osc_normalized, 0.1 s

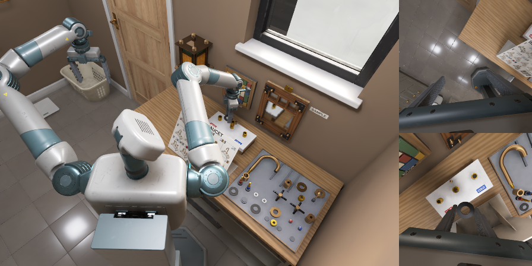R 649 -363 226, -1 0 -100, -99 -10 1, 53. L 605 323 514, 0 0 -100, 0 -100 0, 128. Base. Camera -328 -185 1279, 63 -1 -78, 2 -100 2

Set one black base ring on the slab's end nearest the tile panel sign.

[0.125, 0.036, -0.075, 0.002, 0.004, 0.133, 0.33, 0.000, 0.000, 0.000, 0.000, 0.000, 0.000, -1.00, 0.000, 0.000, 0.000]
